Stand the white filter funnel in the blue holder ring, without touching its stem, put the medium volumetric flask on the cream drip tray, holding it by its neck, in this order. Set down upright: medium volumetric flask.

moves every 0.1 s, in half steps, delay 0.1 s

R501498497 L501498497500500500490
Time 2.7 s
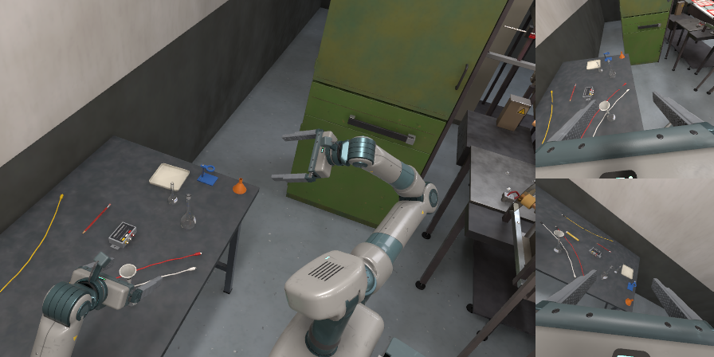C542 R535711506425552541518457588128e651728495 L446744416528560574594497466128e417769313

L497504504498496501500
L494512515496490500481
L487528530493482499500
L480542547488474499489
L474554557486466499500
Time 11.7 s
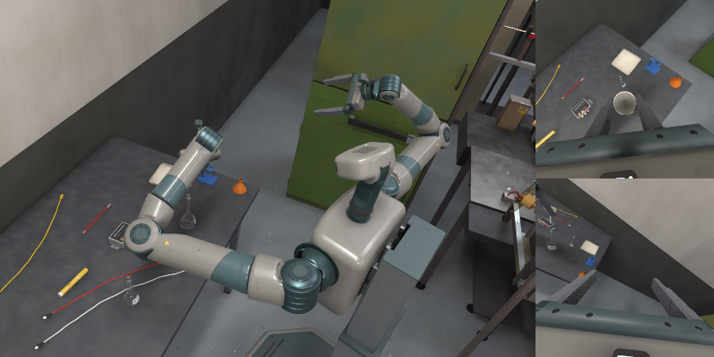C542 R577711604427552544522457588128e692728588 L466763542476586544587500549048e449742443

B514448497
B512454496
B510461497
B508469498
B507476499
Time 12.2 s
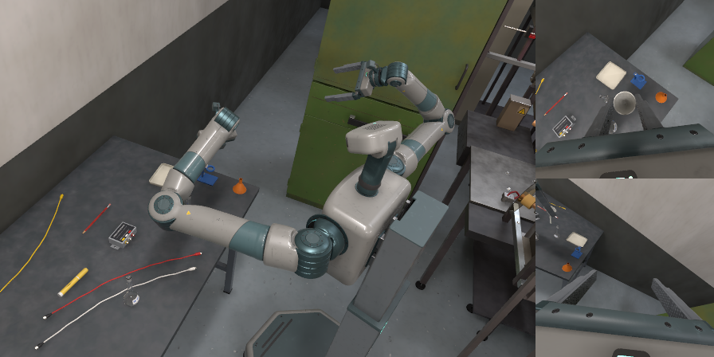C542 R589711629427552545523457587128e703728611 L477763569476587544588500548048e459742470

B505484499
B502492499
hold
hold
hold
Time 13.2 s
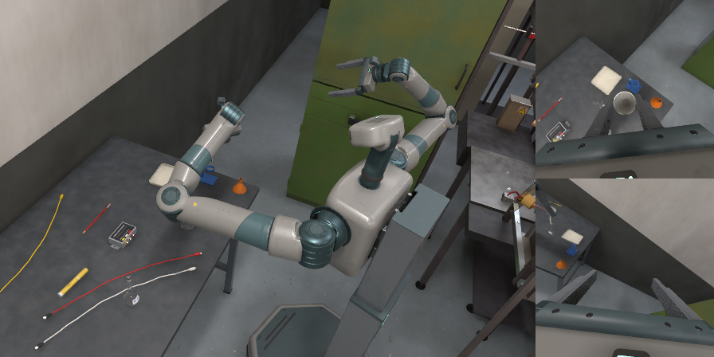C542 R593711636428552545524457587128e707728618 L480763576476587544588500548048e462742477

L499510512
R501498497 L499524528
L497542549
L496552564
L495558571
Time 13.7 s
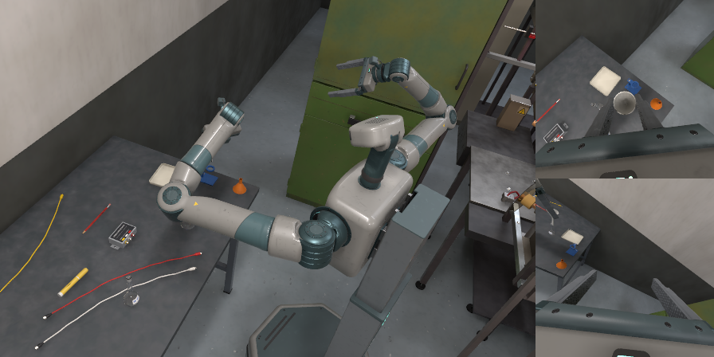C542 R593711636428552545524457587128e707728618 L480767581477587544588499548048e464744481

L496562573
L494562574
L496566573
L495566571
L494568569
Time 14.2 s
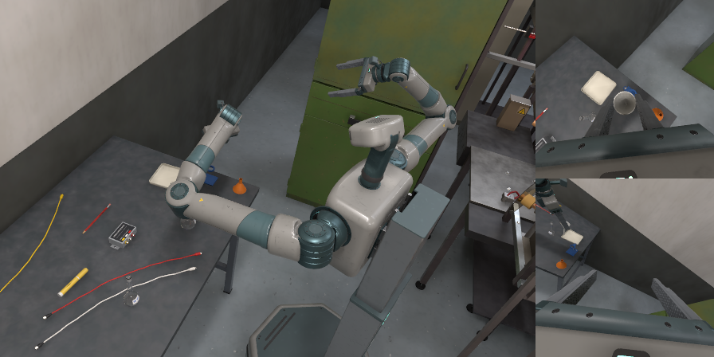C542 R593711636428552545524457587128e707728618 L479778594477587544588499548048e468749489

L496572564
L495576557
L498586538
L500592521
L499594507
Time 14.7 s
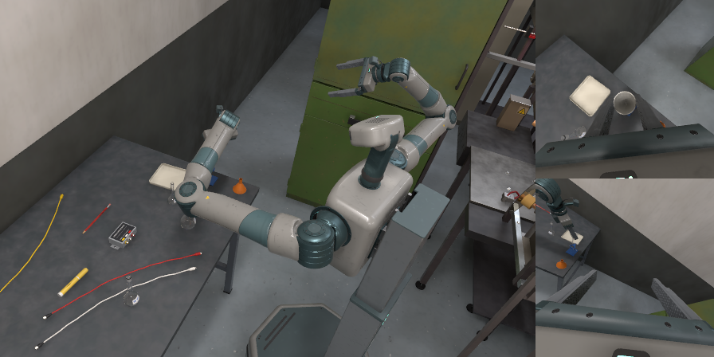C542 R593711636428552545524457587128e707728618 L478795607477587544588500548048e474757497

L500592500
L499576498
L500560496
L500544496
L501532497
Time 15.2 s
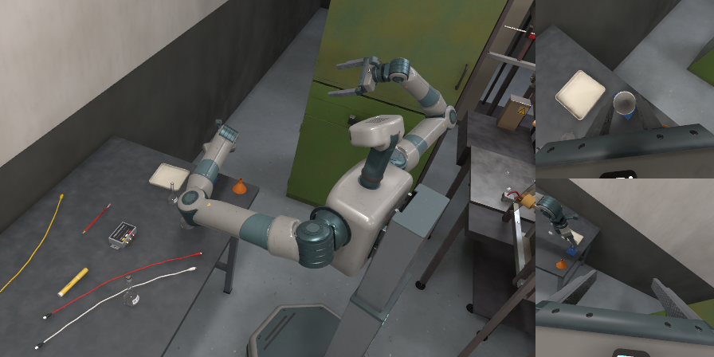C542 R592711636428552545524457587128e707728618 L477810608476587544588500548048e475765496

L501520497
hold
hold
hold
hold
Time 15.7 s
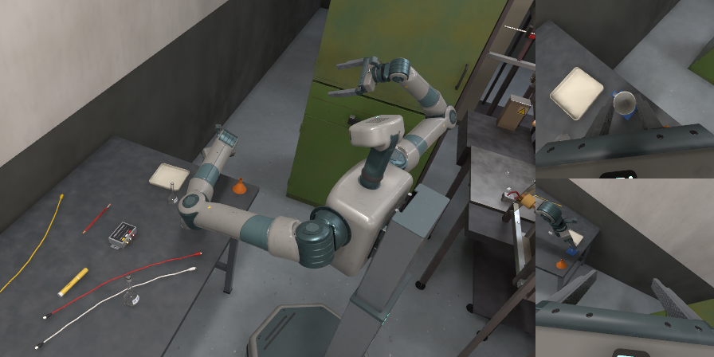C542 R593711636428552545524457587128e707728618 L477814608476586544588500548048e476767495

L501498497500500500528
hold
hold
hold
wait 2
L501478497500500500494
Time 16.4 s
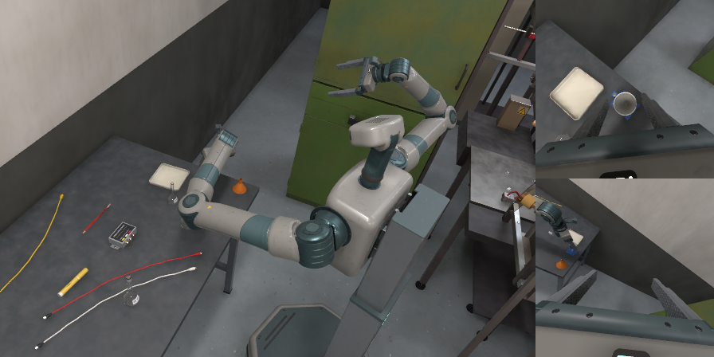C542 R593711636428552545524457587128e707728618 L477814608476587544588500548076e476767495

L497454495500500500488
L487424484500496500500
L471406468500492500494
L448408442500486500500
L428426416501482502494
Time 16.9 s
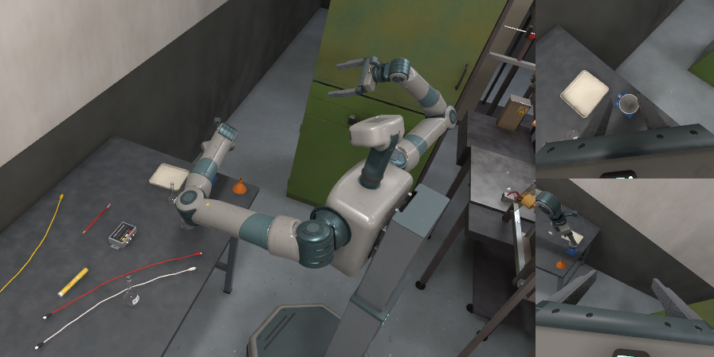C542 R593711636428552545524457587128e707728618 L475804605475586544587500550058e474763495

L412452395501478502500
L406472385500476500494
L407486378500476500500
L409494374500474500500
L414496371501474502500
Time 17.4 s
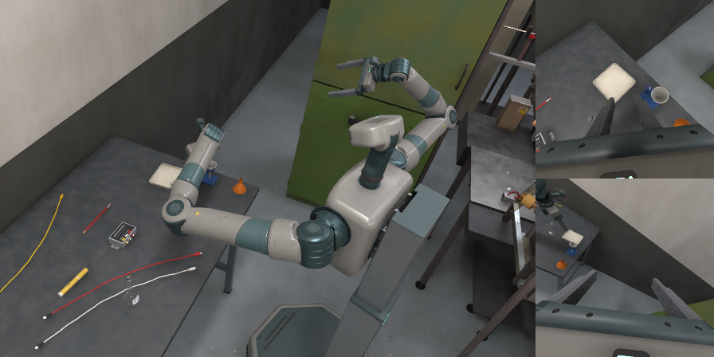C542 R592711636428552545524457587128e707728618 L457796583468586540577500563046e464759475

L420498368501474502500
L424498364500474500500
L428498362500474500500
L433500359500474500500
L438500356498474501500
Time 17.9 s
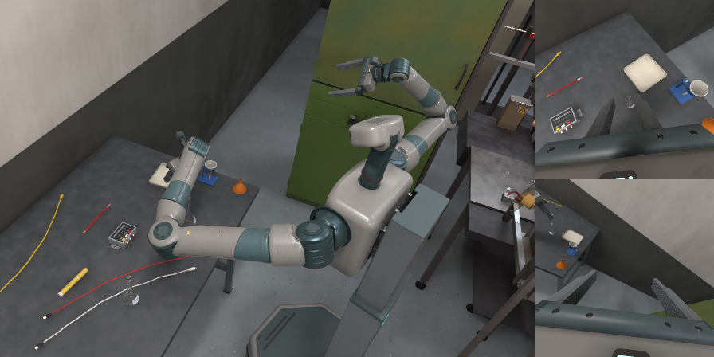C542 R593711636428552545524457587128e707728618 L443796560462586535567500575046e460760457

L444498355498472501500
L450498352498474501500
L456498351500474500500
L461498348501474502500e510486376
L467500347500474500500
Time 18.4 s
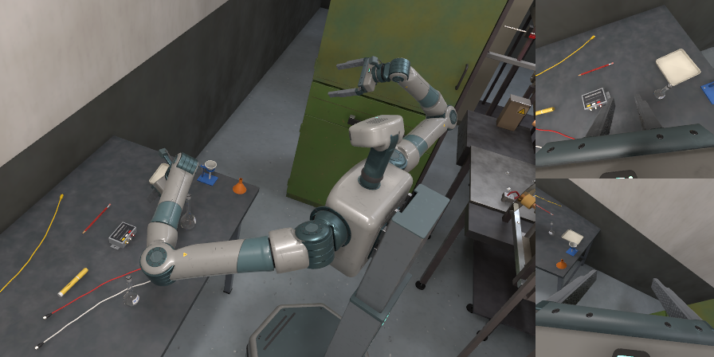C542 R592711636428552545524457587128e707728617 L432796529455585527551500586046e460759429

L474500346500474500500
L481498347500474500500
L487500346500474500500
L493498345498472501500
L498498344498472501500
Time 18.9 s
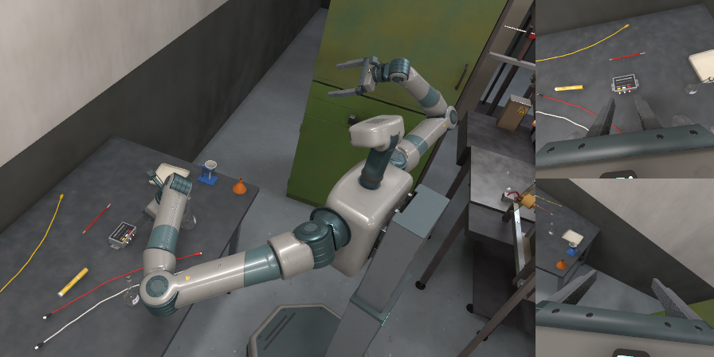C542 R592711636428552545524457587128e707728618 L428796500451585519535500594046e465755404

L505498345498474501500
L512500346500474500500
L519498346500474500500
L526498347500474500500
L532498353500474500500
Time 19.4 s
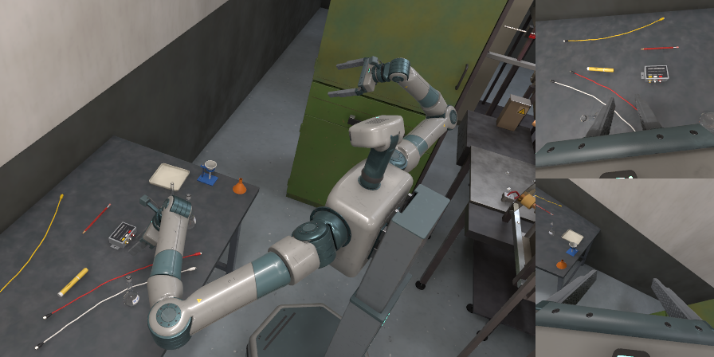C542 R592711636428552545524457587128e707728618 L429796473448585511520500598046e474749384

L537498362500476500500
L535498388500480500500
L530500413500484500500
L520500448
L511500474
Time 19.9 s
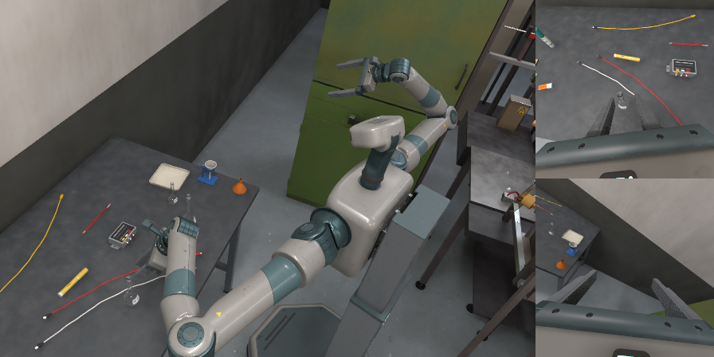C542 R592711636428552545524457587128e707728618 L436796450446584504506499600046e488737365

hold
hold
hold
hold
L494512497
L483530498
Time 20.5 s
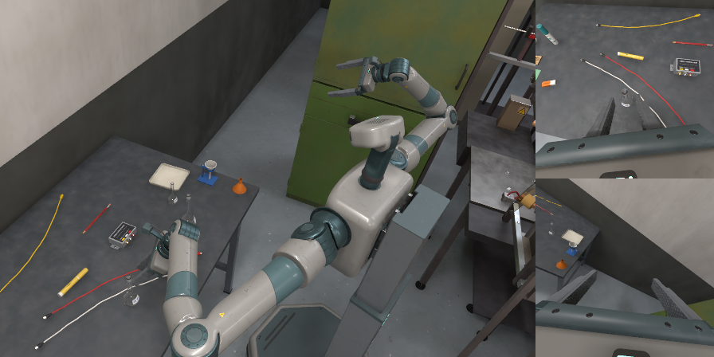C542 R592711636428552545524457587128e707728618 L436796448447584503504499600046e491735363

L472556499
L463572499
L462572500
L466562500
L472548499
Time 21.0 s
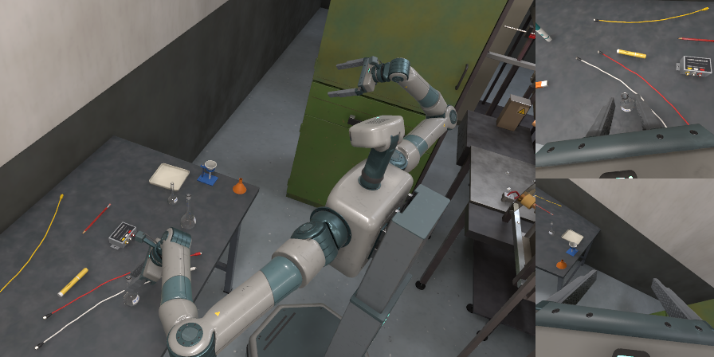C542 R592711636428552545524457587128e707728618 L430807448447585503504500600046e489738365

L479538500
L487524500
hold
hold
L502500499500500500480
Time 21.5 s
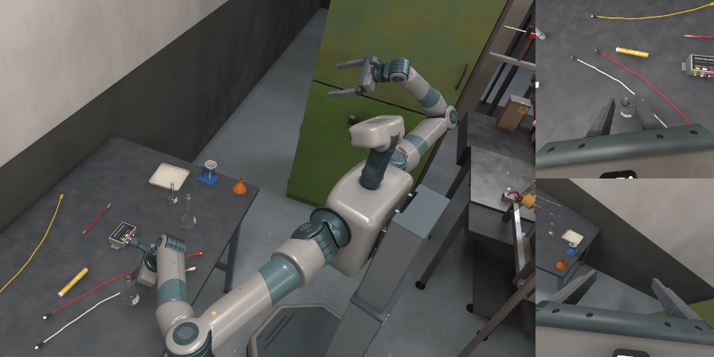C542 R592711636428552545524457587128e707728618 L427813448447585503504500600046e488741366

hold
hold
hold
L502498499500500500484
hold
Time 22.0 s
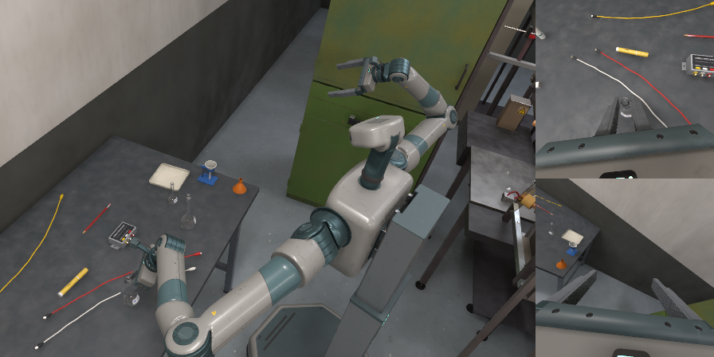C542 R592711636428552545524457587128e707728618 L427814448447585503504500600014e488741366

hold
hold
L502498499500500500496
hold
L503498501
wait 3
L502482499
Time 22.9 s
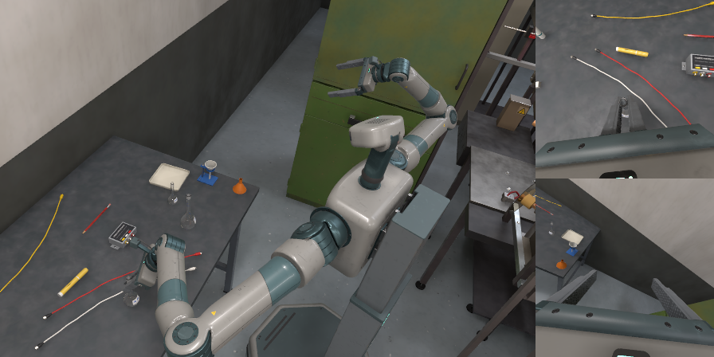C542 R592711636428552545524457587128e707728618 L427814448447585502504500600013e487741367

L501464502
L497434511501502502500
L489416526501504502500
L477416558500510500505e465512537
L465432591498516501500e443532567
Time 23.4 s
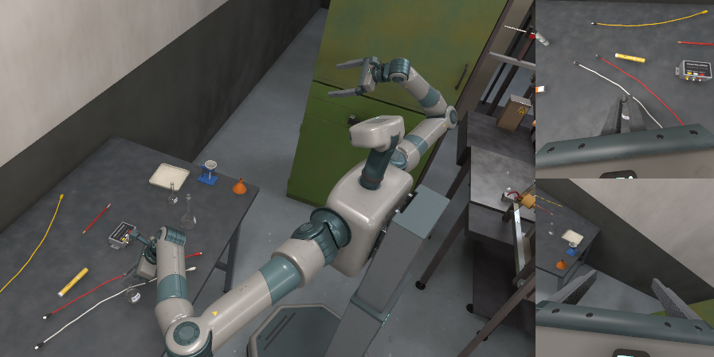C542 R592711636428552545524457587128e707728618 L426804450446584503506499600014e487740367

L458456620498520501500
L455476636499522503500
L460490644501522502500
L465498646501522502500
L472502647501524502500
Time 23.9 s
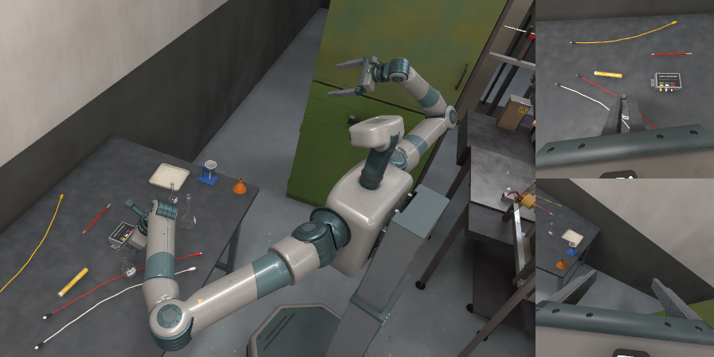C542 R592711636428552545524457587128e707728618 L418798474448585510519500598013e475748383

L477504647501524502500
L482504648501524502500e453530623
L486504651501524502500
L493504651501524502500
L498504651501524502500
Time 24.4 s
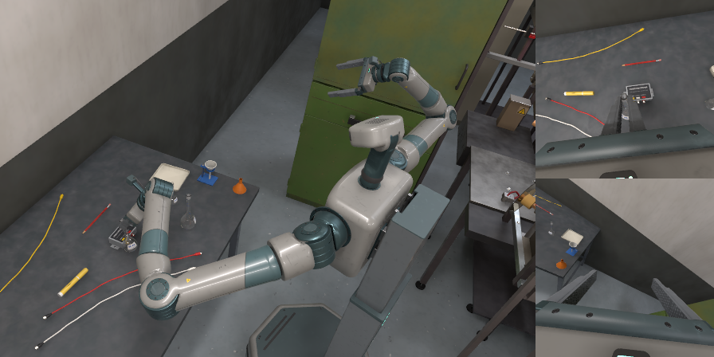C542 R592711636428552546524457587128e707728618 L413799503450584518534500594013e465756406

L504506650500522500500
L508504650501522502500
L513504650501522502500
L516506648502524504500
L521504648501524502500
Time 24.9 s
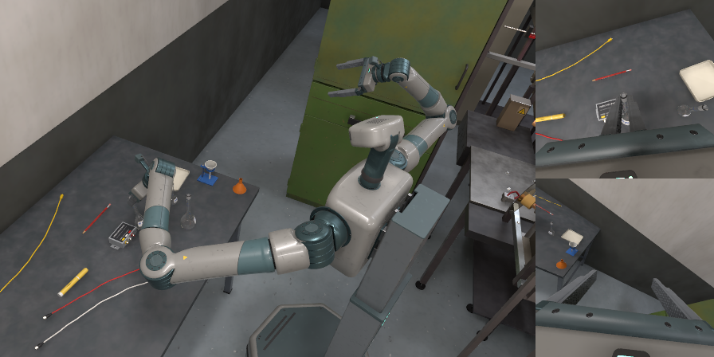C542 R592711636428552546524457587128e707728618 L414800532453585525548501588013e460760431

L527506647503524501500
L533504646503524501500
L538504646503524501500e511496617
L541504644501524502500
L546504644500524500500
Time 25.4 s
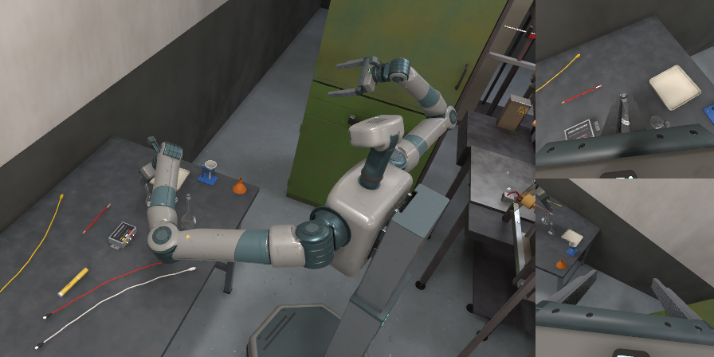C542 R593711636428552545524457587128e707728618 L419802561457584533561500579013e460761454

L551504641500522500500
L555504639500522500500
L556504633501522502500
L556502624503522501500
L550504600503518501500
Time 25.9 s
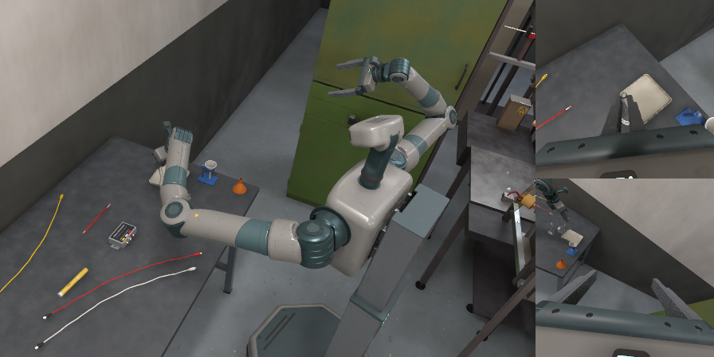C542 R593711636428552545524457587128e707728618 L429803589463585538573501569013e465759478

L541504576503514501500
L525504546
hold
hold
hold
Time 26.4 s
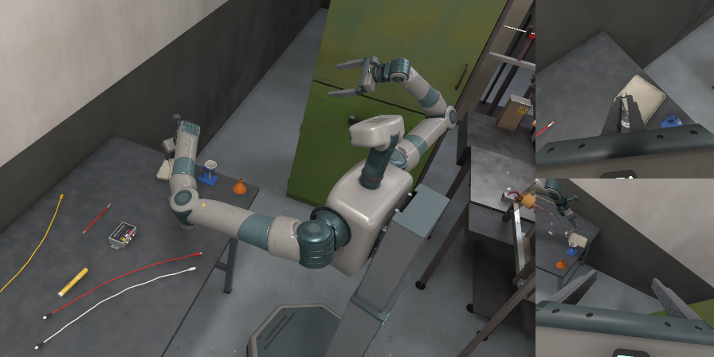C542 R593711636428552545524457587128e707728618 L435804602466584541578501563013e470758490

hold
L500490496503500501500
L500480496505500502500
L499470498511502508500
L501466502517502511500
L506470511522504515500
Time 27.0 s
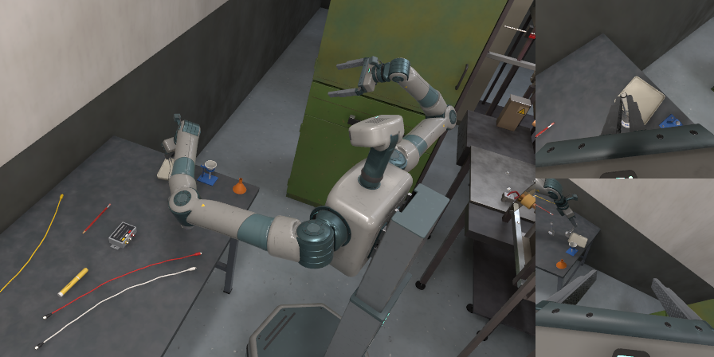C542 R593711636428552545524457587128e707728618 L435801602464582544578500563013e469758488

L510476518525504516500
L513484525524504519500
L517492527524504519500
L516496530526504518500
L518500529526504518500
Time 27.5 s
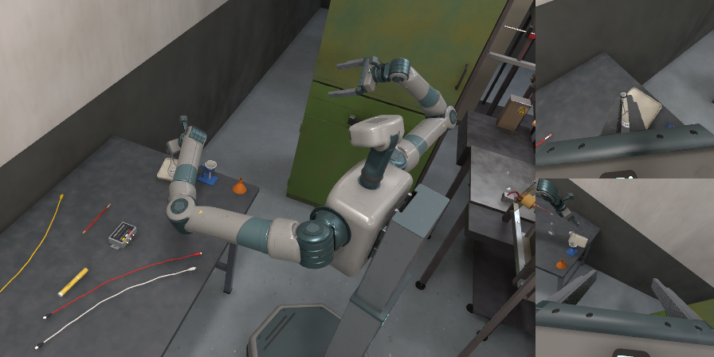C542 R593711636428552545524457587128e707728618 L436798606457571556579500561013e469762484

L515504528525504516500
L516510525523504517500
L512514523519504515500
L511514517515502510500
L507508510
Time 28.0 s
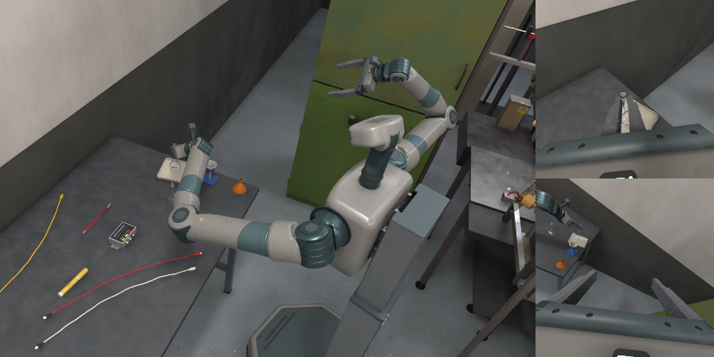C542 R593711636428552545524457587128e707728618 L439799612452557567581500559013e471771482

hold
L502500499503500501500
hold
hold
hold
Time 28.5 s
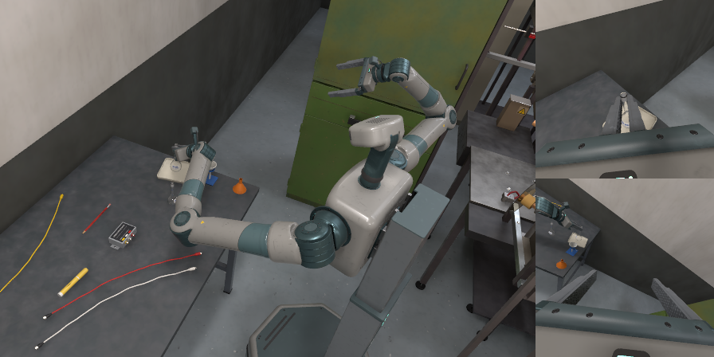C542 R593711636428552545524457587128e707728618 L440801613450553569581500559013e472774482

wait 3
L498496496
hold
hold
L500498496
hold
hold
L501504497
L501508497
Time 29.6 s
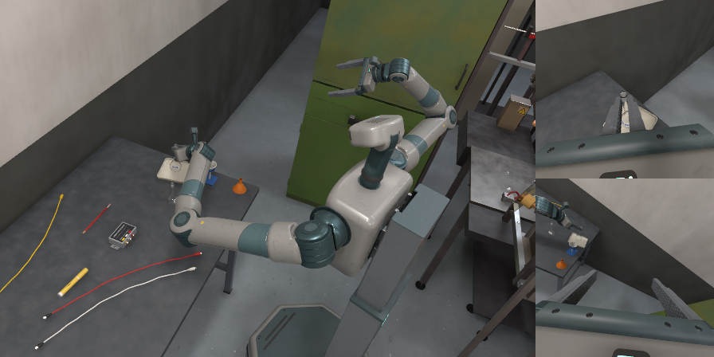C542 R593711636428552545524457587128e707728618 L440801613450553569581499558013e472774482

L501512497
L501514497
L501514497
L501512497
hold
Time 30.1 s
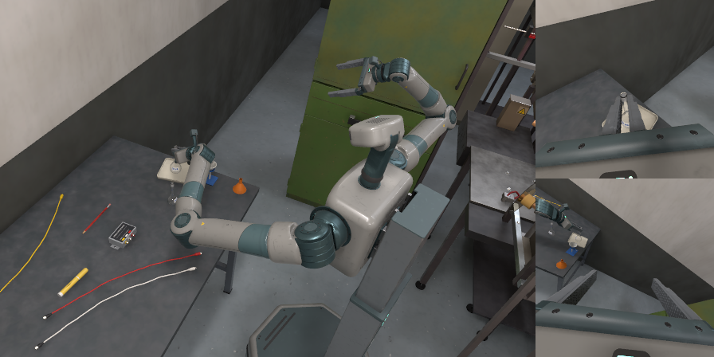C542 R593711636428552545524457587128e707728618 L440804613451553569581499558013e473776481

L501502497
hold
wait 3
L501500497500500500527
hold
hold
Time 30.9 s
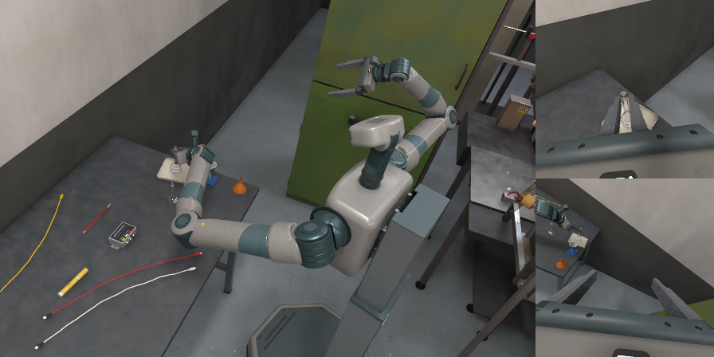C542 R593711636428552545524457587128e707728618 L440805613450553569581500559033e473776481

hold
L502496495
L507496487
L514494476
L520494466
L522494461
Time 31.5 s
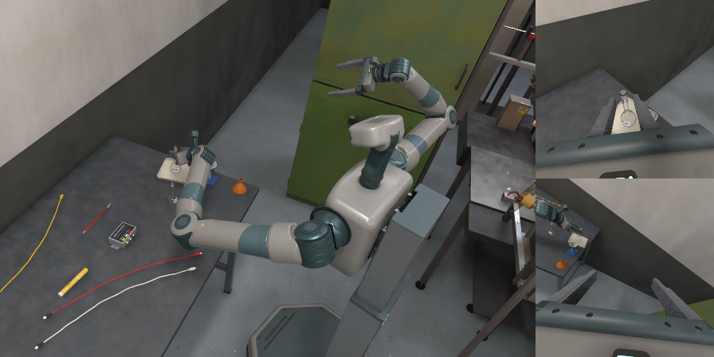C542 R593711636428552545524457587128e707728618 L441805612450553569581500558040e472777480

L511494458
L494494455496500497490
L470498457489502492500e475466475
L451502460479504486486e471444488
L440514469472504481500
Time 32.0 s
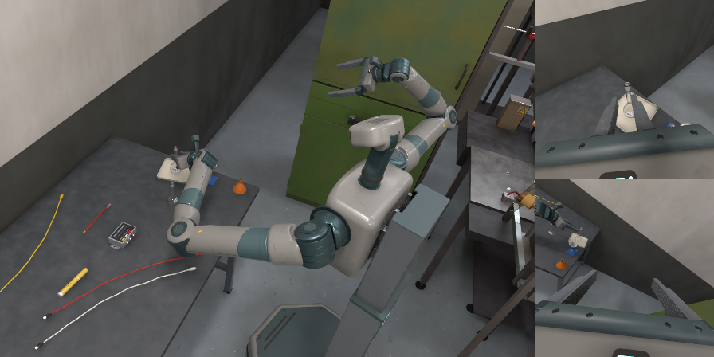C542 R593711636428552545524457587128e707728618 L441804604452555568581500558017e469774473

L442524477468506479484
L450540491467506477500
L458554502467506477500
L467566515468506479500
L475570520469504480500
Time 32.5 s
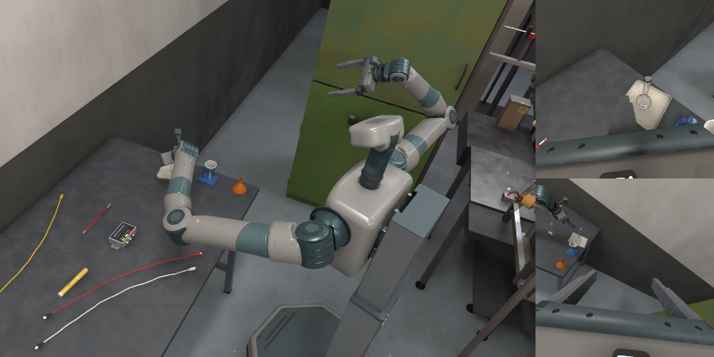C542 R592711636428552545524457587128e707728618 L431810601462573557583500555000e467766478

L484564520474504485500
L489550517480502488500
L493530508487502493500
L496514502
hold
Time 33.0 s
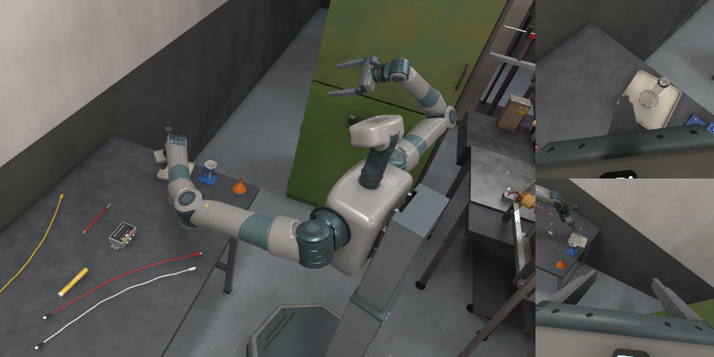C542 R593711636428552545524457587128e707728618 L427822605472585545585500553000e473762494

hold
hold
hold
L502510499
L504522498
L504534500
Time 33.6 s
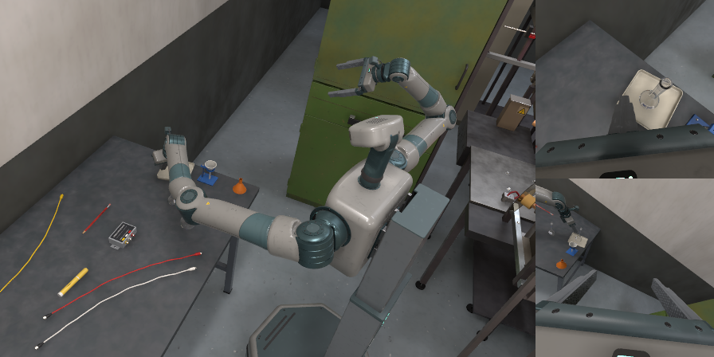C542 R593711636428552545524457587128e707728618 L427824605472586544585501553000e474763495

L504538500
L504534500501500497500
L506530499
L504522498
L504518498
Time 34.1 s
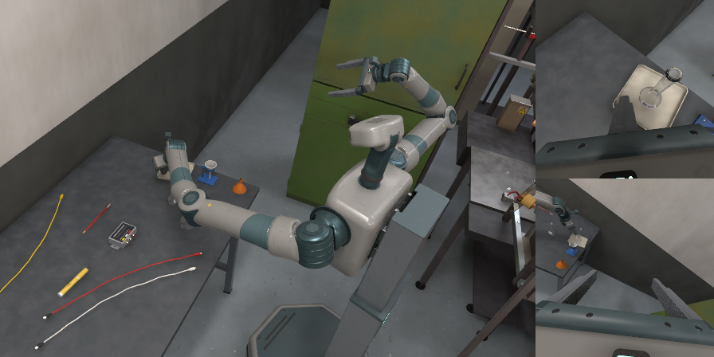C542 R593711636428552545524457587128e707728618 L428830606473586544585500553000e476765496

L500512491
L496506484498498501500
L490502478497498499500
L488500474
L487500473496500497500
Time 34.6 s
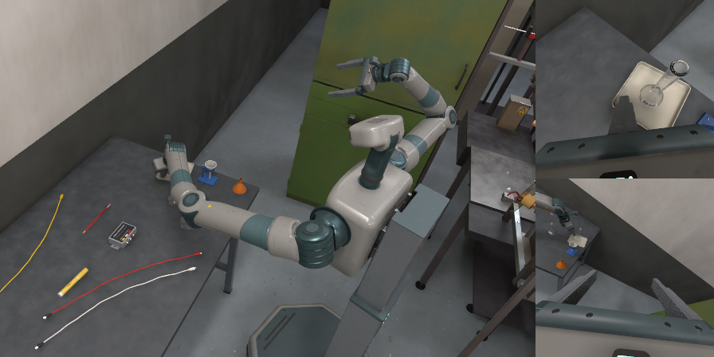C542 R593711636428552545524457587128e707728618 L427832604473586543584500553000e476767496

L487500473
L487500473
L488500474497500499500
L488500474496500497500
L487500473
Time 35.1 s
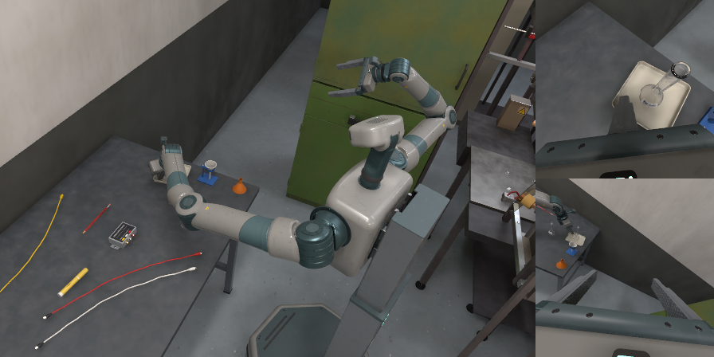C542 R593711636428552545524457587128e707728618 L425832600474587541585500553000e474766493

L486500474
L487498475497500499500
L492486481
L497472490
L500446496
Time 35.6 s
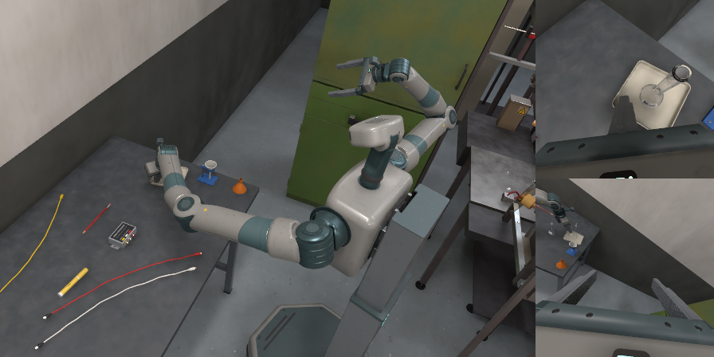C542 R592711636428552545524457587128e707728618 L422831595475588540585500553000e472765490

L501424493
L496400484503498501500
L495386473503496501520
L491374466505494502500
L490372460505492502538
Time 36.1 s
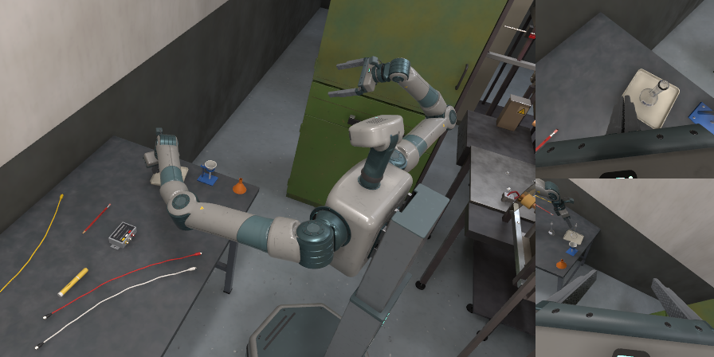C542 R593711636428552545524457587128e707728618 L422813593474588540584500555020e467758485

L489374458505492502500
L490384460504492503520
L491404466
L495428473503496501500
L498454483
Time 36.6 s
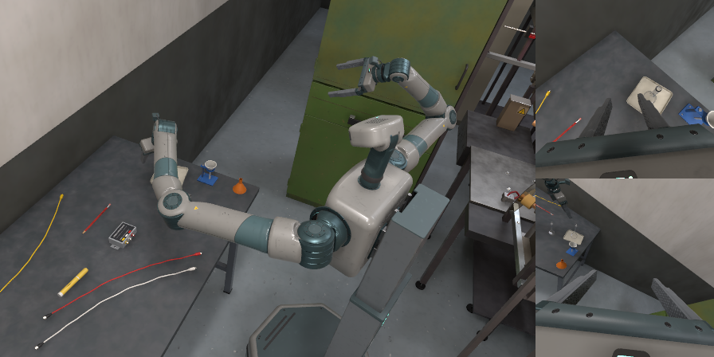C542 R593711636428552545524457587128e707728618 L420792586470586541581500559060e463748477

hold
hold
hold
hold
hold
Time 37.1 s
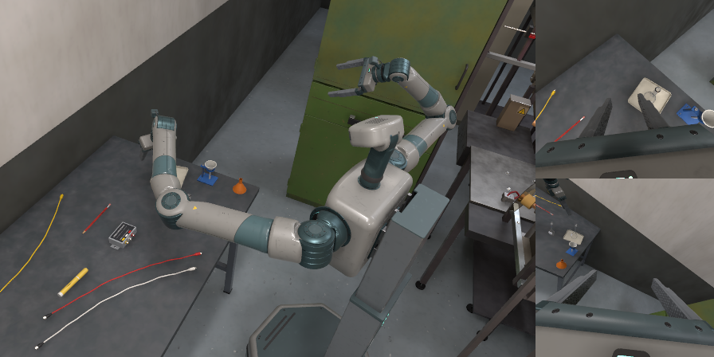C542 R593711636428552545524457587128e707728618 L419790585470586542581499559060e462747476

hold
hold
hold
hold
hold
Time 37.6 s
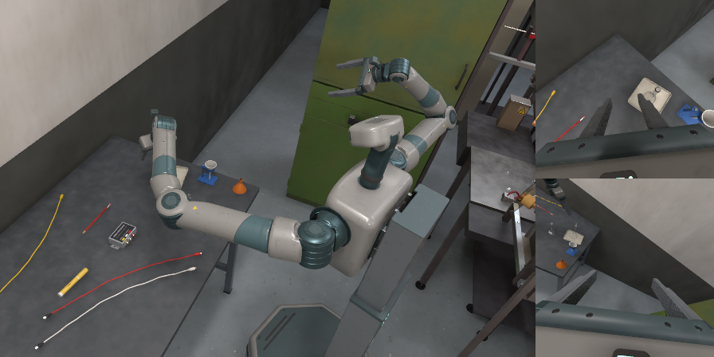C542 R593711636428552545524457587128e707728618 L419790585470586542581499559060e462747476

done
